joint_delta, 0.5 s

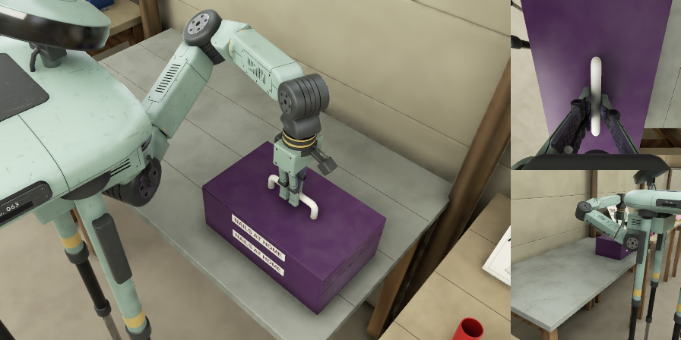R joints -23 113 64 122 57 98 -20, 467 -250 165, 0 0 -100, 100 6 0, 13. Torso joints 572. Base. Camera -52 -684 914, 48 51 -71, 74 -68 1

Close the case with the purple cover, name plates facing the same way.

R503502503497498503500510 B500500500
